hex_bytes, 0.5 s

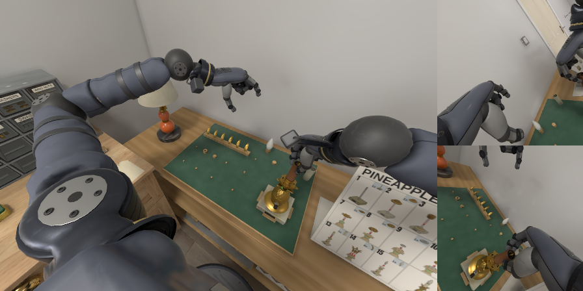R 220 347 263, 1 100 0, 15 0 99, 17, tips 15 31 124, 24 63 125, 6 64 126, -10 43 56, -22 42 51. L 86 250 452, 49 86 12, -84 50 -21, 50, tips 15 -2 124, 15 -92 126, 7 -43 74, -10 -40 66, -21 -39 59. Base. Camera 611, 0 71 70, 100 0 0

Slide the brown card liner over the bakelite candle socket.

7FF7FC813800800800BA57EF75281F80E87780980187481480080080080080080080080080080080080078F800800800800800800800800800800800800800800800800800800
